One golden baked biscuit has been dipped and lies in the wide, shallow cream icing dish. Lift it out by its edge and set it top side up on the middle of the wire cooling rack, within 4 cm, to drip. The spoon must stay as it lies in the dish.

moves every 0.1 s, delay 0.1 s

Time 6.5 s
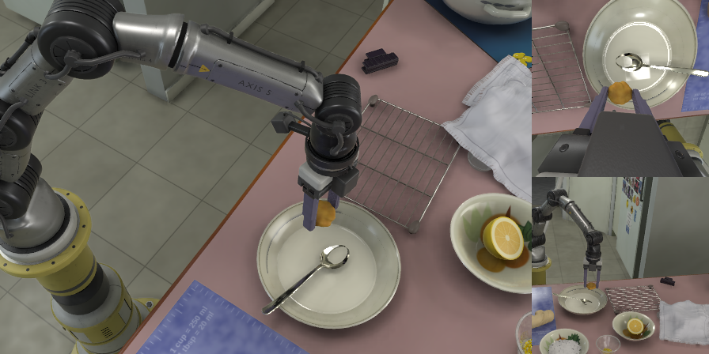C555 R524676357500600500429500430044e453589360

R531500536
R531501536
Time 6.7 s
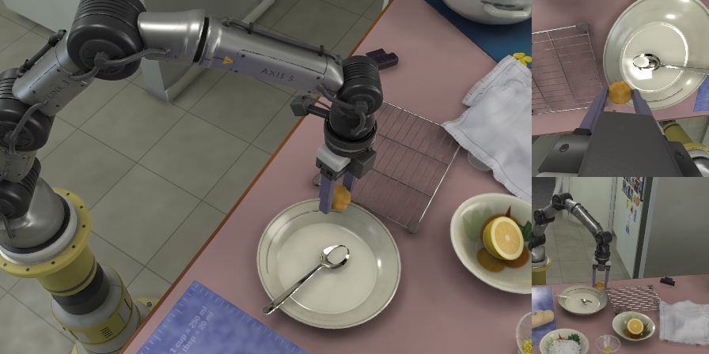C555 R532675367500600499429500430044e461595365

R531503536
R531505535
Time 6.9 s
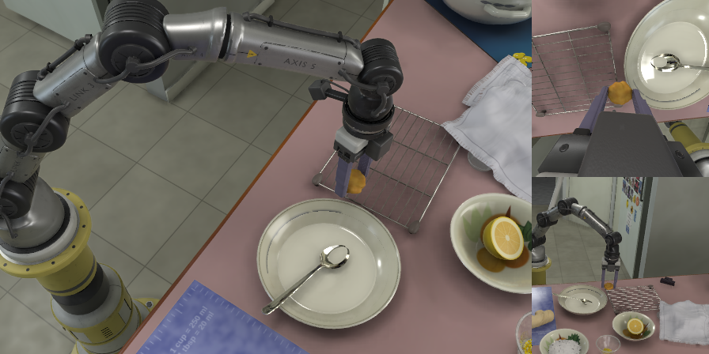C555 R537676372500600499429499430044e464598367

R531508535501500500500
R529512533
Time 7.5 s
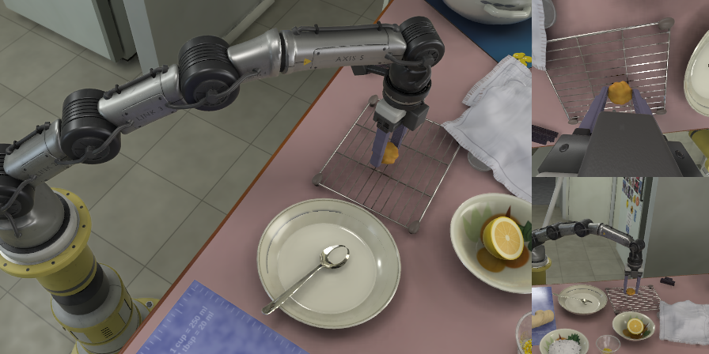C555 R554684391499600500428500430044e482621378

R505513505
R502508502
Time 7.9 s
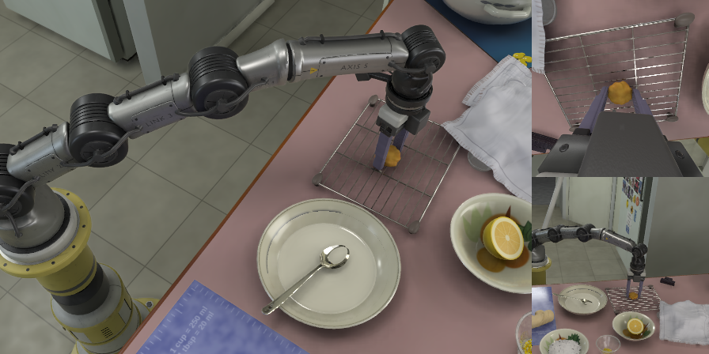C555 R556689394500600500429500430044e484627380

hold
hold
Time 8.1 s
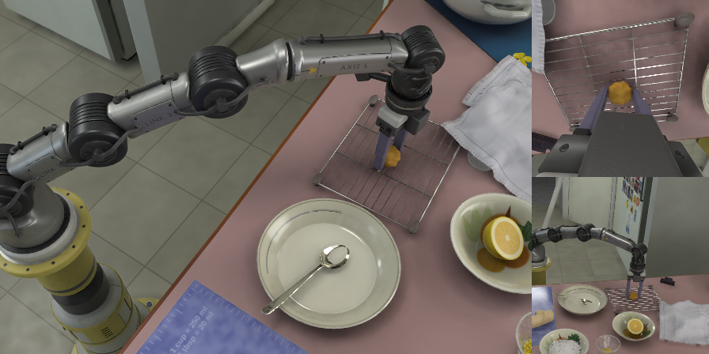C555 R556689394500600500429500430044e484627380

hold
hold
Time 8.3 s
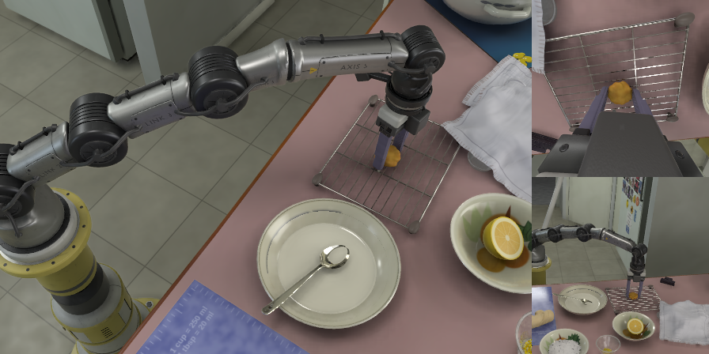C555 R556689394500600500429500430044e484627380

hold
hold
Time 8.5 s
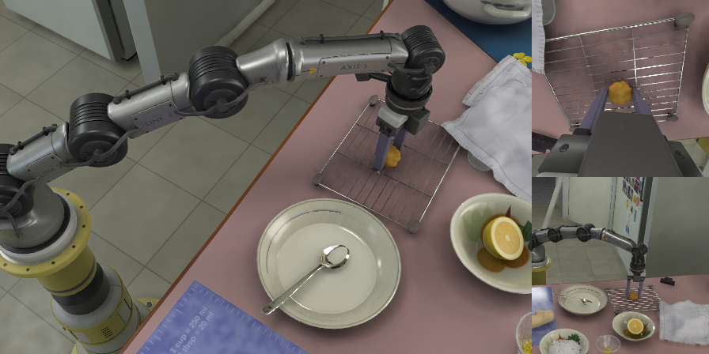C555 R556689394500600500429500430044e484627380

R500501500500500500516
hold
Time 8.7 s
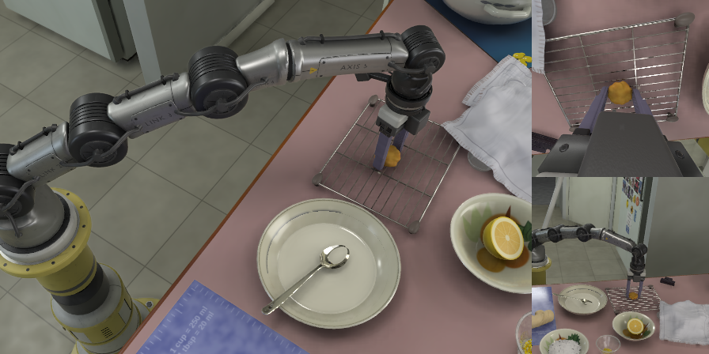C555 R556689394500600500429500430044e484627380

hold
hold
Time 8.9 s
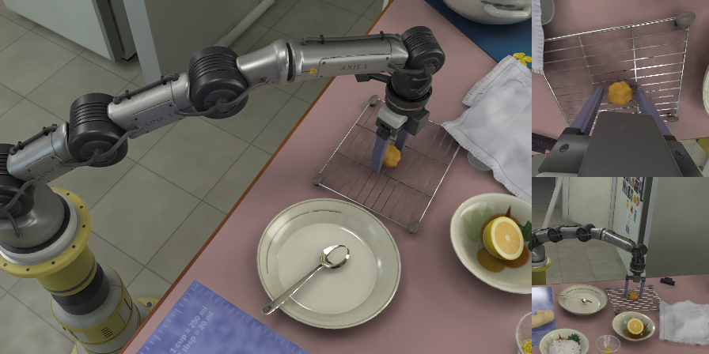C555 R555689394500600500429500430060e484627380

R500499500500500500510
R500495500
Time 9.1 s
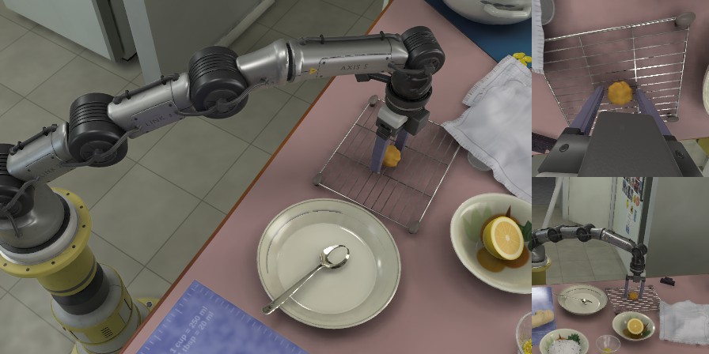C555 R556689394500600500429500430067e484627380

R500489500500500500510
R499481499
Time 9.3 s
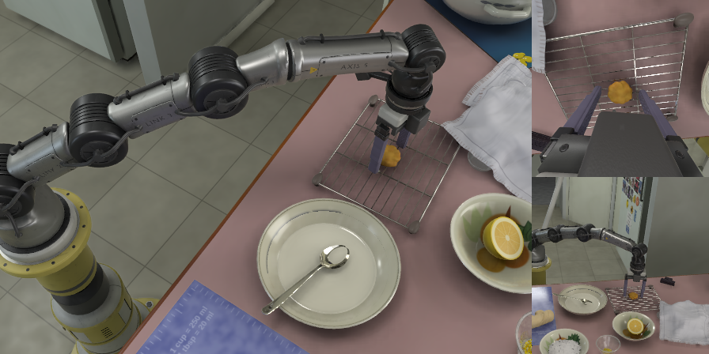C555 R556686394500600500429500430080e484627380

R497475499
R493470499
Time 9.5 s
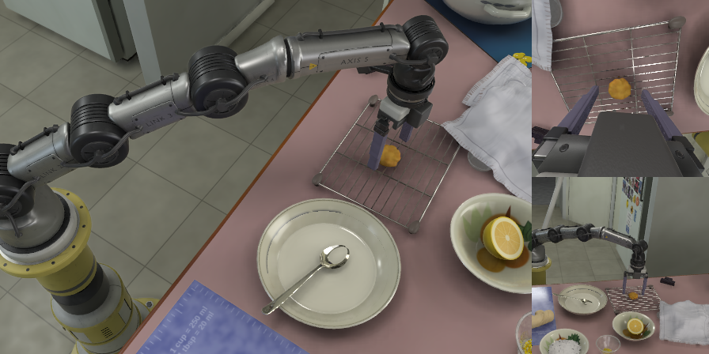C555 R555681393500600500429500430080e484626379

R489469498
R488474498
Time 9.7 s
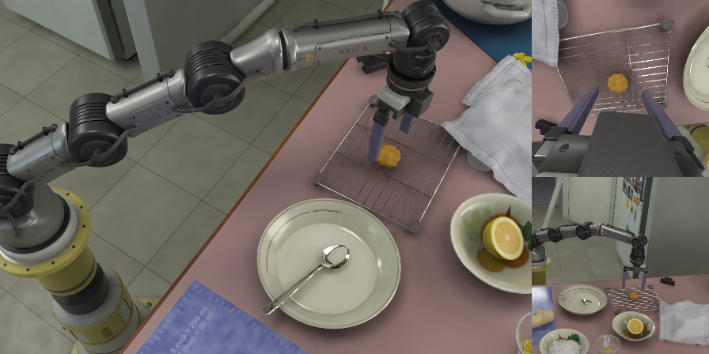C555 R553676393500600500429500430080e483625379

R489482498
R493491499
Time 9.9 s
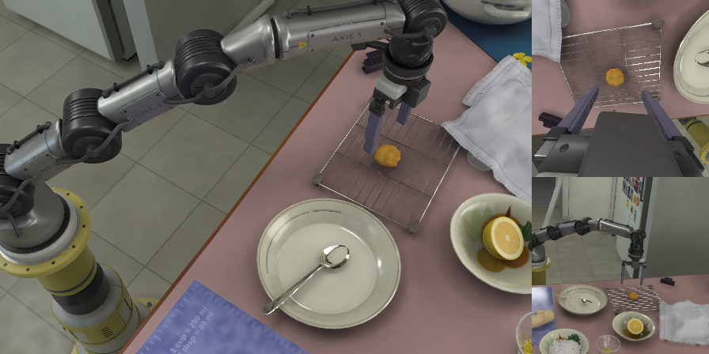C555 R551671393500600500429500430080e481619379

R498497499
hold
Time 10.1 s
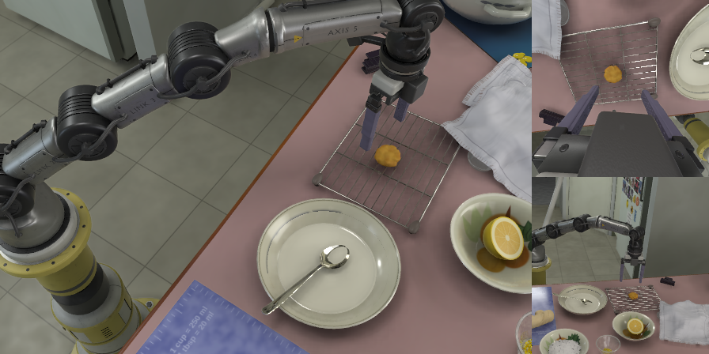C555 R550669392500600500429500430080e479616379

hold
hold
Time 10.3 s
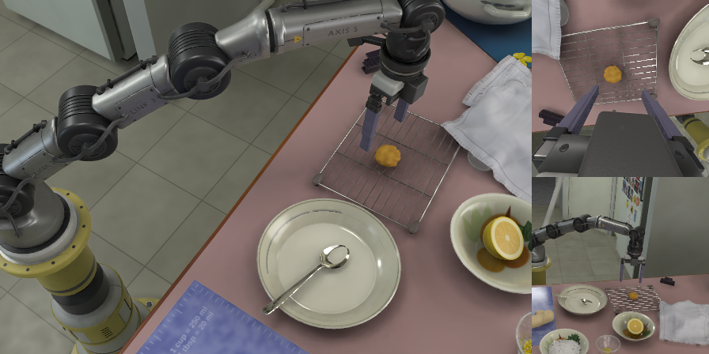C555 R550669392500600500429500430080e479616378

hold
hold
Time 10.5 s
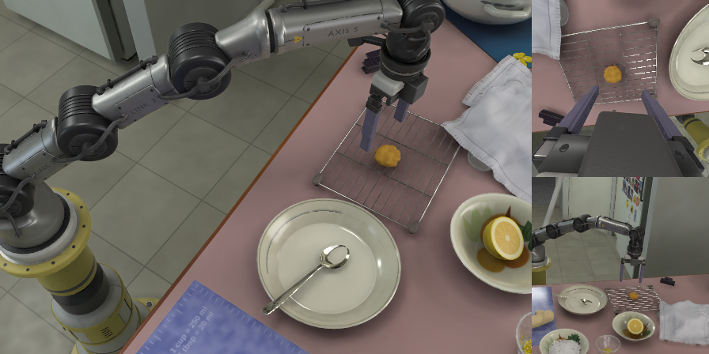C555 R550669392500600500429500430080e479617378

hold
hold
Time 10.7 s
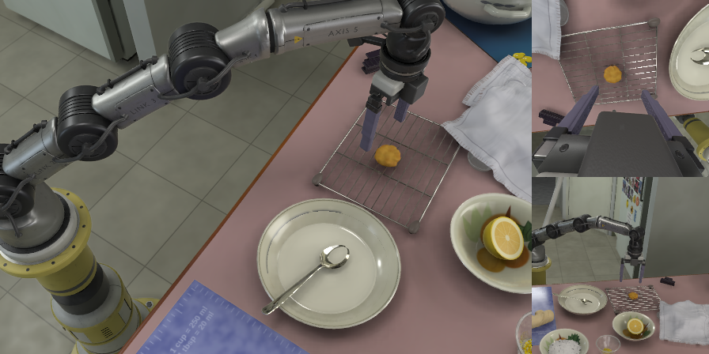C555 R550669392500600500429500430080e479617378

hold
hold
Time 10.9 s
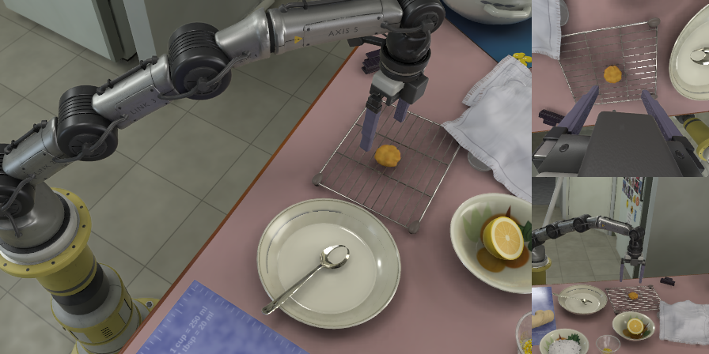C555 R550669392500600500429500430080e479617378

hold
hold
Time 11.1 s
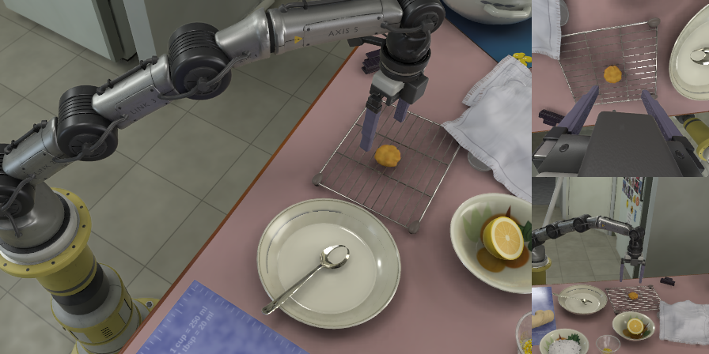C555 R550669392500600500429500430080e479617378

hold
hold
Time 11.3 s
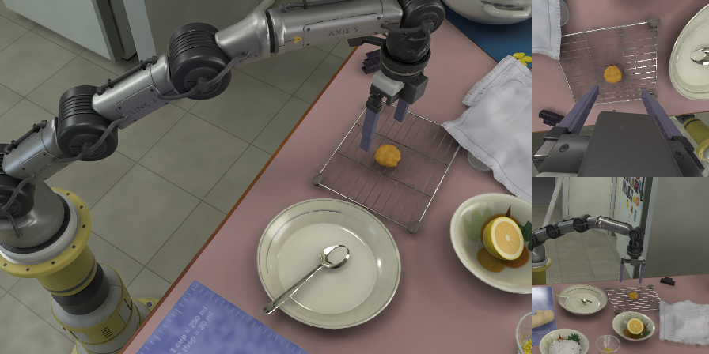C555 R550669392500600500429500430080e479617378

hold
hold
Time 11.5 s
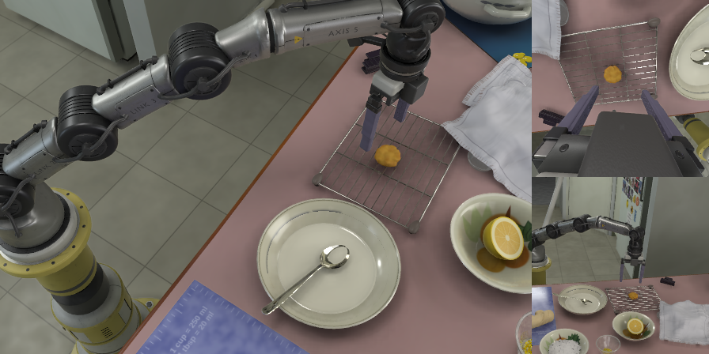C555 R550669392500600500429500430080e479617378

hold
hold
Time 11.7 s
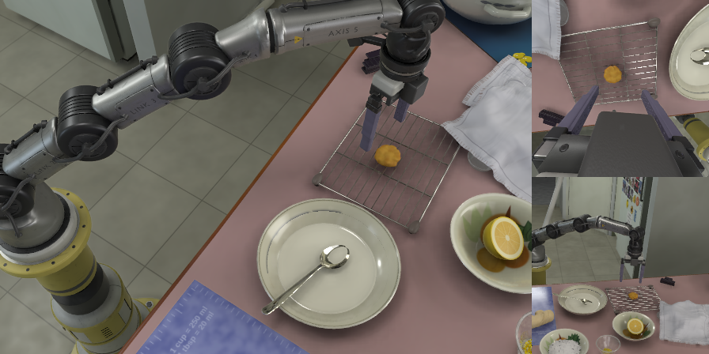C555 R550669392500600500429500430080e479617378

hold
hold
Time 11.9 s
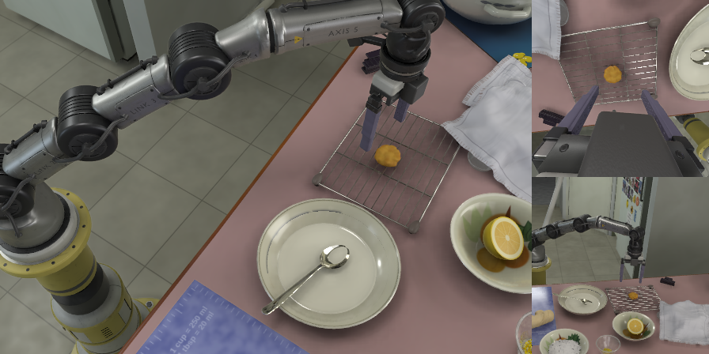C555 R550669392500600500429500430080e479617378

done
